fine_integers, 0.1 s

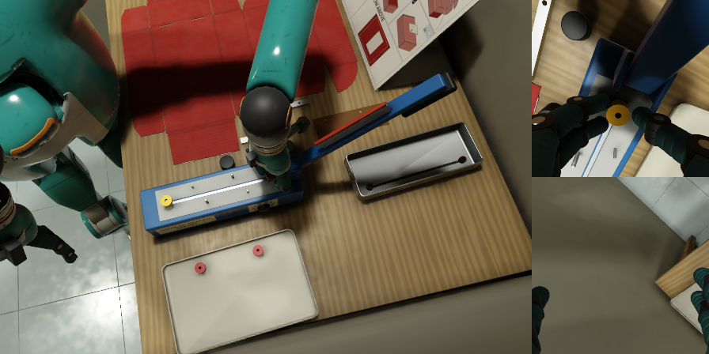R 391 -91 285, 20 -43 -88, -27 84 -48, 126, tips 0 -75 146, 12 74 147, -12 74 147. L 406 315 97, 1 -1 -100, 100 -2 1, 20, tips 0 19 146, 12 -18 147, -12 -18 147. Base. Camera 643 172 829, -30 17 -94, 58 81 -5
39132,-9078,28487,-4810,28803,-7174,12610,0,-7491,14558,1151,7364,14674,-1151,7364,14674,40640,31496,9725,22333,21901,99,2016,0,1942,14577,1152,-1760,14701,-1152,-1806,14666,0,0,0

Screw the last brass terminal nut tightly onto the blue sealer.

39142,-9067,28484,-4810,28799,-7172,12610,0,-7487,14560,1152,7361,14675,-1151,7361,14675,40625,31642,9725,18087,25536,135,1254,0,1342,14577,1151,-1160,14701,-1152,-1306,14666,-9,6,3
